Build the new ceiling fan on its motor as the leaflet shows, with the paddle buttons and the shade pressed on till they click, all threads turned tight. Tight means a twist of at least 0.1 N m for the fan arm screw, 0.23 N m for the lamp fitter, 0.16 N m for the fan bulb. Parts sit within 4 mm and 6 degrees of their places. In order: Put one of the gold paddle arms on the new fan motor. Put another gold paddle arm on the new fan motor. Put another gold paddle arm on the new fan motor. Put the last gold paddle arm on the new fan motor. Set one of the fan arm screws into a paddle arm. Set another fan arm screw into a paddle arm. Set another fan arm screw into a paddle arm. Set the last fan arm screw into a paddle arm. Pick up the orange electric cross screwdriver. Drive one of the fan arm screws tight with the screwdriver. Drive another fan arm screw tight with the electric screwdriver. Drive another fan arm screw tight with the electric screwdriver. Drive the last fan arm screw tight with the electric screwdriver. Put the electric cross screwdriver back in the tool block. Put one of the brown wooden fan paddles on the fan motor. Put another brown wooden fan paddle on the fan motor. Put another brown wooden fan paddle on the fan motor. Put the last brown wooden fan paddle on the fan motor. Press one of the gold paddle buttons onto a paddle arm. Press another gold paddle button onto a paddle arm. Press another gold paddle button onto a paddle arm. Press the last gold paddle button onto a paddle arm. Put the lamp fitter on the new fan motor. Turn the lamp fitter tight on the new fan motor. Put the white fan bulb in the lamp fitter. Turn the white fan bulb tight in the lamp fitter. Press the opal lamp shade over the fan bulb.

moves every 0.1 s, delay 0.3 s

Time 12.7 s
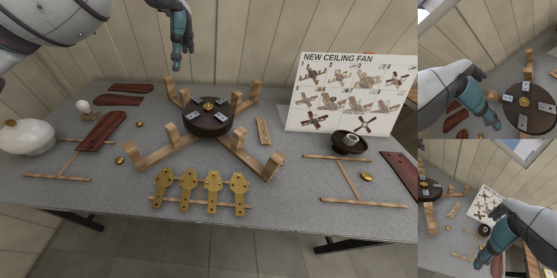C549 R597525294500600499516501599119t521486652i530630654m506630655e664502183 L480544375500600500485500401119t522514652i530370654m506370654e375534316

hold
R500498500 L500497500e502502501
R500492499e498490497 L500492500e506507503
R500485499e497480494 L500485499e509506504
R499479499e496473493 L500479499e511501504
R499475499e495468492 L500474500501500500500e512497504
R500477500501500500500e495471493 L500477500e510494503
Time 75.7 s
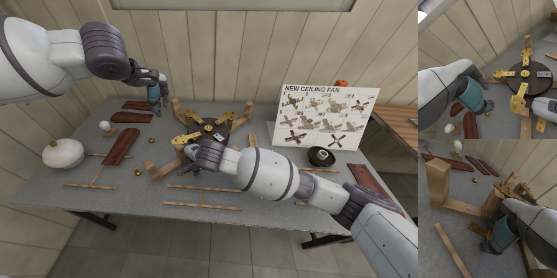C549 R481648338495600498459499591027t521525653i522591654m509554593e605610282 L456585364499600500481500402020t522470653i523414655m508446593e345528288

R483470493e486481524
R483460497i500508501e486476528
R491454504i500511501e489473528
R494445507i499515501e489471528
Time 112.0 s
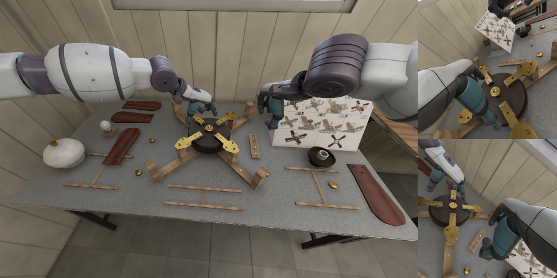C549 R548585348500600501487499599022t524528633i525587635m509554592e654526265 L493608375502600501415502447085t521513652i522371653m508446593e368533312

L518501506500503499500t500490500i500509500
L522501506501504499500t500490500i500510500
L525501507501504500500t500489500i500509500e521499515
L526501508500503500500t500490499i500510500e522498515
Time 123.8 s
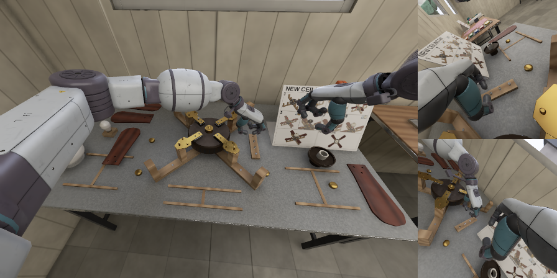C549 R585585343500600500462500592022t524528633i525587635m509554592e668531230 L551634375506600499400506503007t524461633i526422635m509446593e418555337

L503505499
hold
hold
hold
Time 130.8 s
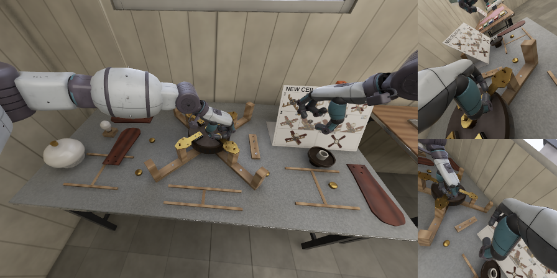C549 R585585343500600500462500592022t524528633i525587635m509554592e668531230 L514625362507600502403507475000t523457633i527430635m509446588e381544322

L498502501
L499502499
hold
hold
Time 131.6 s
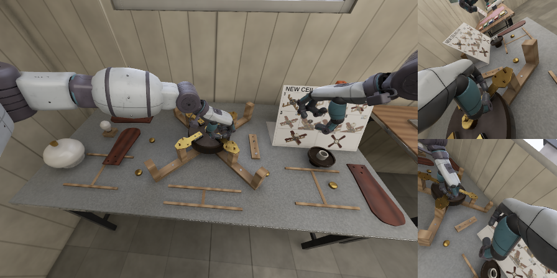C549 R585585343500600500462500592022t524528633i525587635m509554592e668531230 L514625363507600502403507475000t523456633i527430635m509446588e381544322

L500499497
L501500496
L501500496e502497501
L501500498
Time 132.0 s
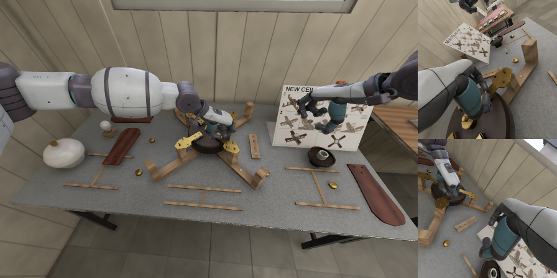C549 R585585343500600500462500592022t524528633i525587635m509554592e668531229 L514624362506600502403507475000t524457633i527430635m509446588e381544322

hold
L500500501
L499500502
L499500503
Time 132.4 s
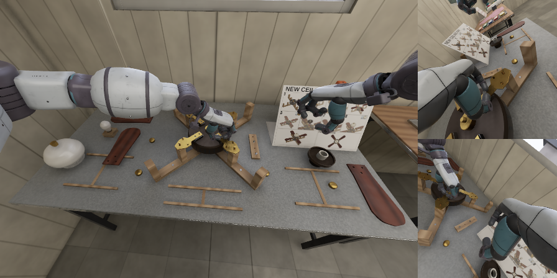C549 R585585343500600500462500592022t524528633i525587635m509554592e668531230 L515624361507600502403507475000t524457633i527430635m509446588e381543322

hold
L500500501
hold
hold
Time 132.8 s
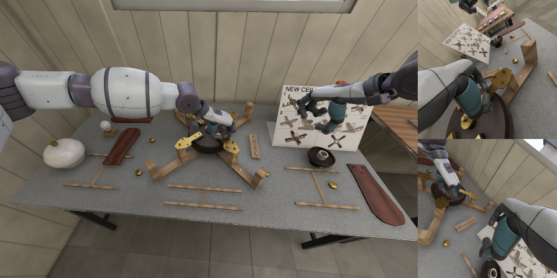C549 R585585343500600500462500592022t524528633i525587635m509554592e668531230 L514624362507600502403507475000t524457633i527430635m509446588e381543322

hold
hold
hold
L500501500
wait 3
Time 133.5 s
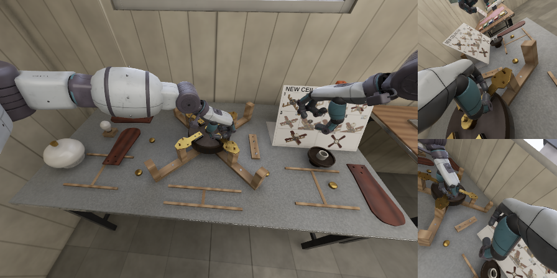C549 R585585343500600500462500592022t524528633i525587635m509554592e668531230 L514624362507600502403507475000t524457633i527430635m509446588e381543322

Li500501500
Lt500501500i500501500
Li500499500
Lt500501500
Lt500501500i500498500
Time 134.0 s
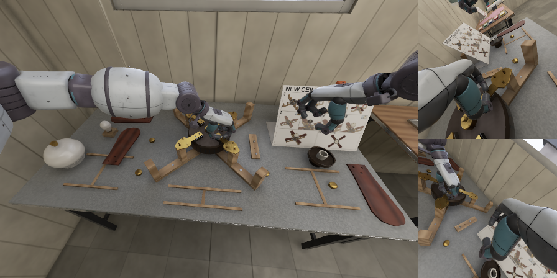C549 R585585343500600500462500592022t524528633i525587635m509554592e668531230 L514625362507600502403507475000t524457633i527430635m509446588e381543322

Lt500502500i500498500
Lt500505500i499496500
Lt500506500
Lt500504500
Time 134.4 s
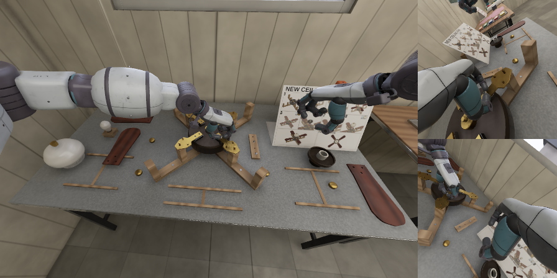C549 R585585343500600500462500592022t524528633i525587635m509554592e668531230 L514625362506600502403507475001t523458633i527428635m509446588e381543322

Lt501500500
Lt500498500
hold
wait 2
L500490499
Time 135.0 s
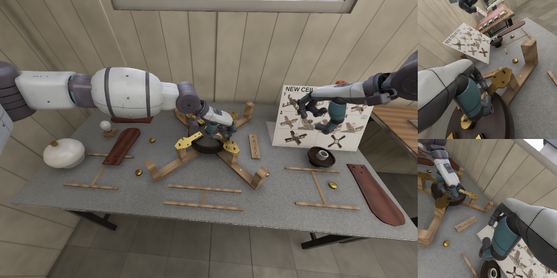C549 R585585343500600500462500592022t524528633i525587635m509554592e668531230 L514625362507600502403507475006t523462633i526425635m509446588e381543322

L497479500500499500500
L485470504500497500500i500498500m500500502
L471469507500495501500m500500503e476481484
L456473510499492501500t501499500e467482476
L445478514499490501500m500500503e462489469
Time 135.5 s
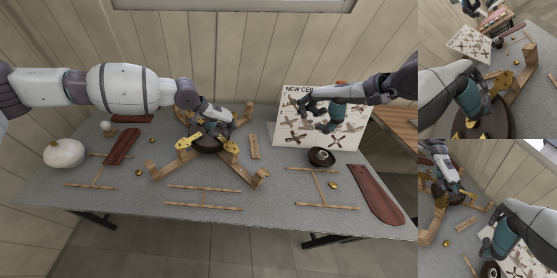C549 R585585343500600500462500592022t524528633i525587635m509554592e668531229 L513619362507600502404507474006t523461633i526425635m509446588e379541321

L440482515499490501500e462494466
L440483516499490501500e465493466
L441484515499489501500e467495465
L441482516499489501500e471495466
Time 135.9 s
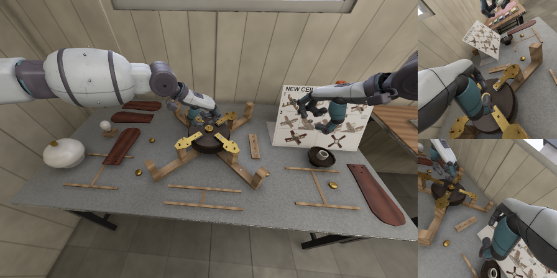C549 R585585343500600501462499592022t524528633i525587635m509554592e668532229 L493608367505600503408506462006t524461633i526423635m509446592e366536312

L441482515499490502500e475496468
L440482515499490502500e477497468
L441483515499489502500
L440484516499489502500
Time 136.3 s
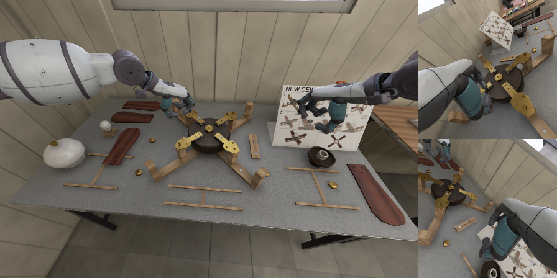C549 R585585343500600500462500592022t524528633i525587635m509554592e668531229 L467600373504600502415504448006t524460633i526423635m509446593e352533296

L441483516499490501500
L442482516499490501500
L446484514499490502500
L452486512500491502500
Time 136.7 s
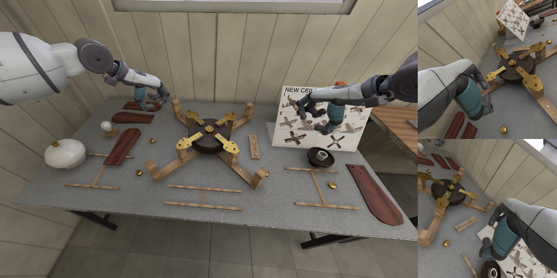C549 R586587344500600500462500592022t524528633i525587635m509554592e668532230 L441594380502600501424502435006t524460633i526423635m509446593e343534283

L464489510500493501500
L476493507500496501500
L489497503500498501500
L497499501
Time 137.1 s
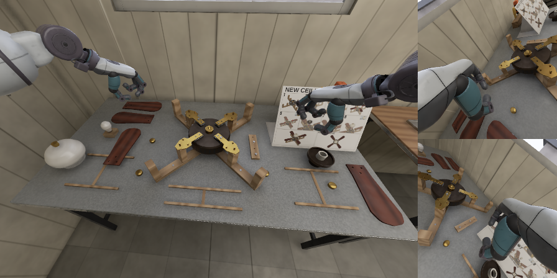C549 R586586344500600500462500592022t524528633i525587635m509554592e668532230 L419588385501600501434501425006t524460633i526423635m509446593e338534274

hold
L500500500
B501500500
B510500500
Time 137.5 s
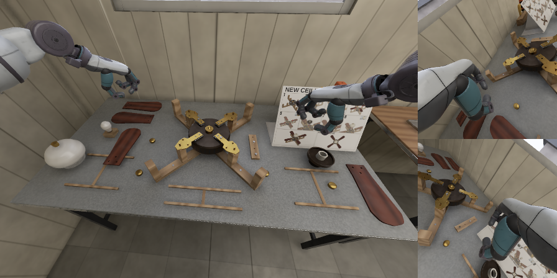C549 R585587344500600500462500592022t524528633i525587635m509554592e668532230 L414586387500600500436500424006t524460633i526423635m509446593e337534272

B525500500
B539500500
B548500500
B548500499
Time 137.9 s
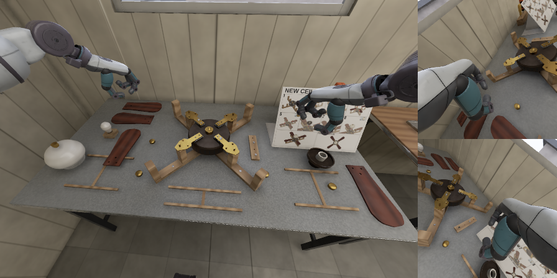C548 R586586344500600501462499592022t524528633i525587635m509554592e668532230 L414586387500600501436501423006t524460633i526423635m509446593e337535272

B540500499
B524500500
hold
hold
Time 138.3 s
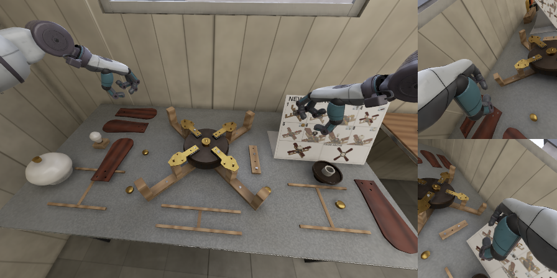C549 R585587343500600500462500592022t524528633i525587635m509554592e667531226 L414587386500600500436500424006t524460633i526423635m509446593e336534267

hold
hold
hold
hold
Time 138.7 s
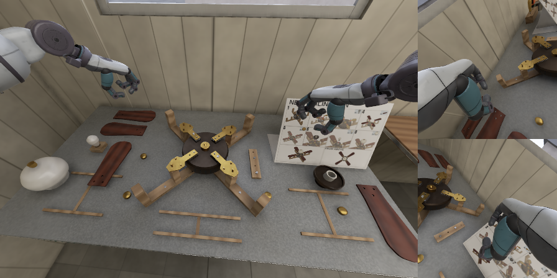C548 R586586344500600500462500592022t524528633i525587635m509554592e668532231 L414586387500600500436500424006t524460633i526423635m509446593e337534273

hold
hold
hold
hold
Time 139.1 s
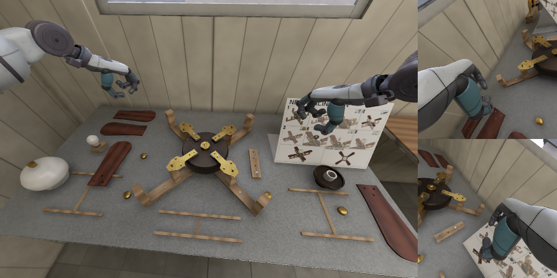C549 R585587343500600500462500592022t524528633i525587635m509554592e668532229 L414587386500600500436500424006t524460633i526423635m509446593e337534271

L512505497500502500500t500501501
L526509491500505500500
L541512485500508500500t500501500
L551514482501510499500
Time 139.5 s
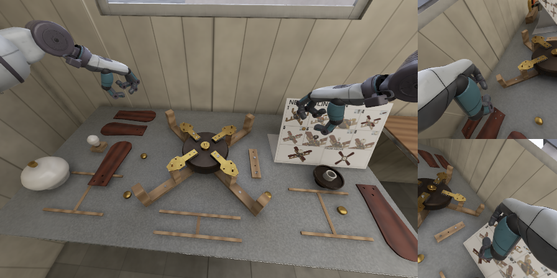C549 R586586344500600500462500592022t524528633i525587635m509554592e668532230 L415586386500600500435500424006t524460633i526423635m509446593e337534272

L557517480501511499500e510501519
L557518479500512499500e512500522
L558518479500512499500e513501523
L558518479500512499500e516504526
